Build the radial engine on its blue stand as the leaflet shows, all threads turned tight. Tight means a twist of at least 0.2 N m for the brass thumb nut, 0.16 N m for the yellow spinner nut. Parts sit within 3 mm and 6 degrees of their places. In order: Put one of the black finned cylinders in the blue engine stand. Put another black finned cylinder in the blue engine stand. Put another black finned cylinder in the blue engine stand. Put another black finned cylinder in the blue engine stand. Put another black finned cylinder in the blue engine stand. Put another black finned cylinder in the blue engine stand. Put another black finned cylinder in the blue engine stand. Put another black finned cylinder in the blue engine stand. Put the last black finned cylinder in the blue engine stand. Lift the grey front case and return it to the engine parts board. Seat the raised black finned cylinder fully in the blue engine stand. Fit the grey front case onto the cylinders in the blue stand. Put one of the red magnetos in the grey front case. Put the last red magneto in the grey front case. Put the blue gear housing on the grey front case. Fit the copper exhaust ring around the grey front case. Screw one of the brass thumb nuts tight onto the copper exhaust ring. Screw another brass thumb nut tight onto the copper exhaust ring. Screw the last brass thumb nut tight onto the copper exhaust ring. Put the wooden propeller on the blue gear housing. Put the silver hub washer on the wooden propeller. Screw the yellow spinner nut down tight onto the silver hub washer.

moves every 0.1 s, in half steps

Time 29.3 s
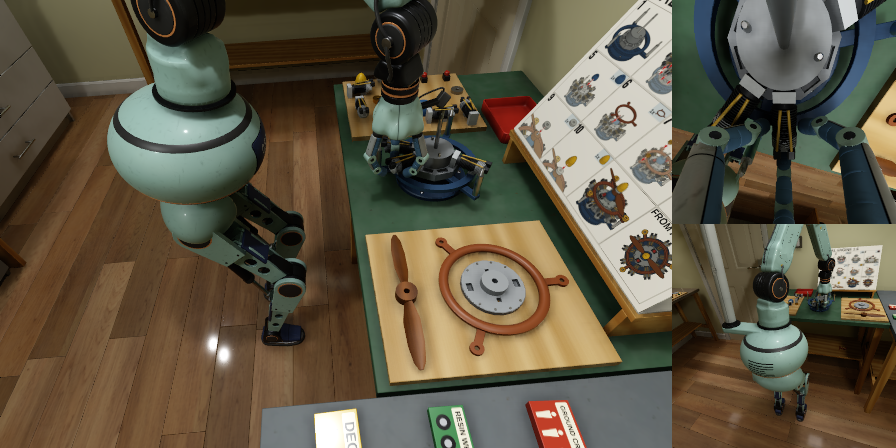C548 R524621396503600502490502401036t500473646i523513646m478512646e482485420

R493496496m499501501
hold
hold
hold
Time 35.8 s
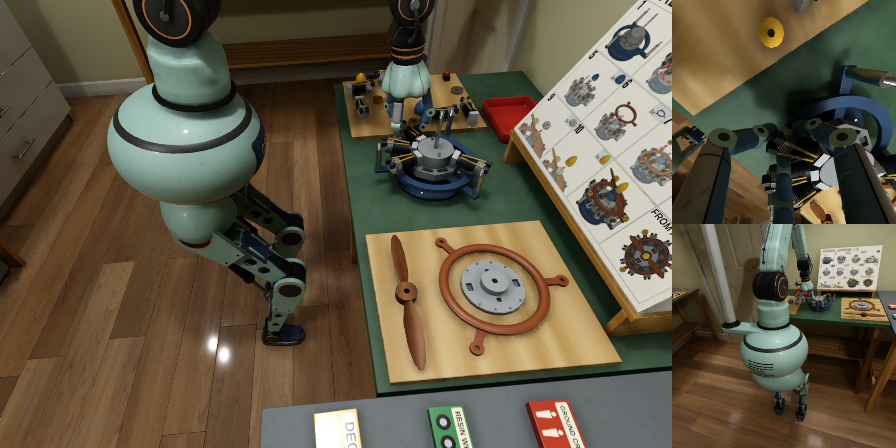C548 R533621425506599492555490417022t500483644i518509646m483510645e484484436

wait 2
Rt500507497i485494493m514494493
Rt500502499i495498498m505498498
Rt500499500i501501500m499500500
Rt500497500i503502500m497502500
Rt500495500i504502500m496502500
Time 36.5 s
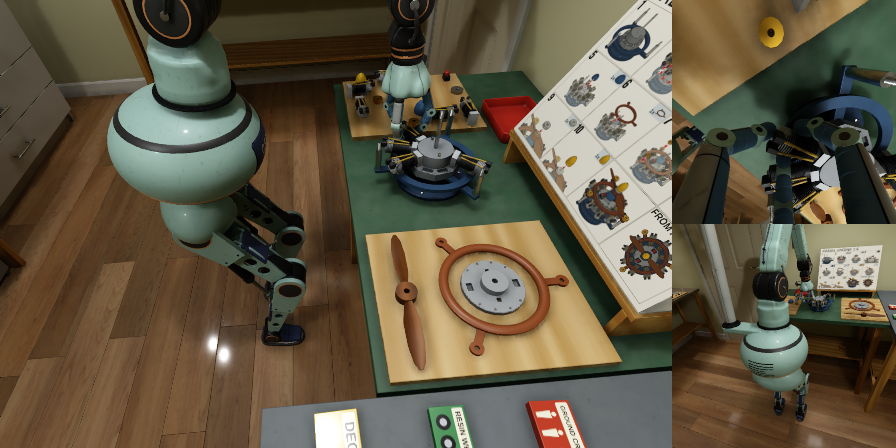C548 R533622425506599492555490417027t500481645i520510646m480511646e485484436

Rm497502500
Rt500496500i502502500
Rt500497501i502502500
Rm499501500
R499498501
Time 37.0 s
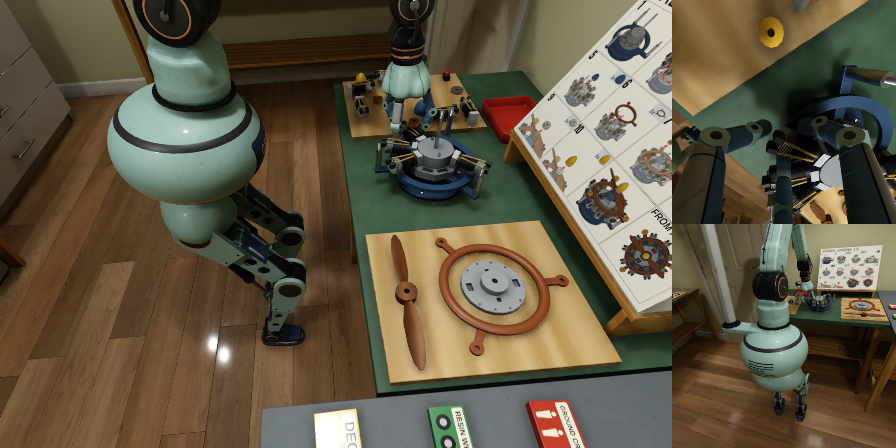C548 R533622425506599492555490417035t500475645i523513646m478512646e485484436

hold
R496498504t500499501
R496498507t500498501i500501501m499501501
R497498506
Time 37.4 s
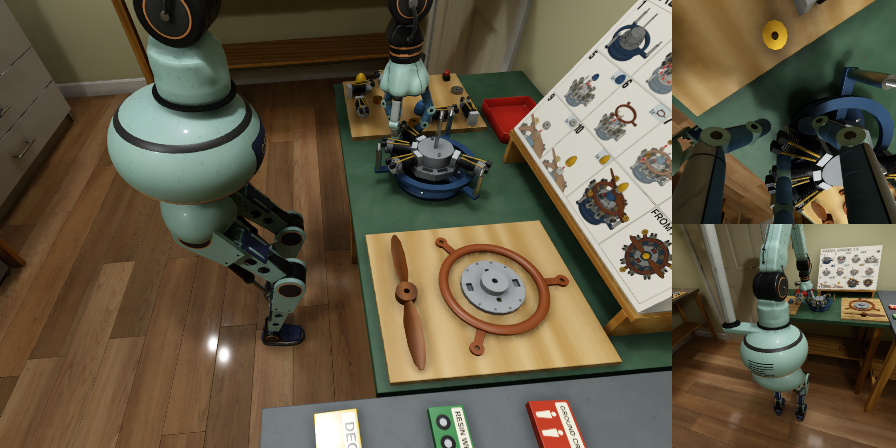C548 R532621426506599492555490417037t500474646i524513646m477513646e484483436

hold
Rt500499500
hold
R500496500
R500478500
R499460501
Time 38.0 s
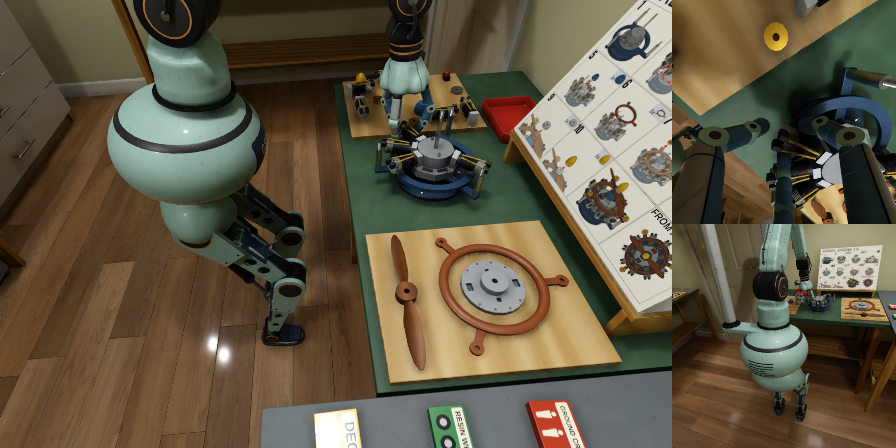C548 R532619426506599492555490417039t500473646i524514647m476514647e482482437

R499456507
R497466519501500501500
R489482547503496503500
R482494576503494503500
